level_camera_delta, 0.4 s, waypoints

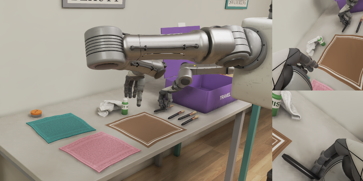R 208 638 1680, 0 100 0, -71 0 71, 11, tips 17 38 133, 25 65 135, 6 65 134, -11 64 131. L 29 434 1217, 2 100 -5, 28 -5 -96, 104, tips 9 10 133, 25 -112 135, 7 -113 135, -11 -113 131. Base. Camera 667, 2 31 95, 100 -7 0

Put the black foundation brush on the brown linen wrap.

R486479462500500500489t500504499i500498499m500499500r499500500 L500500500 B500500500
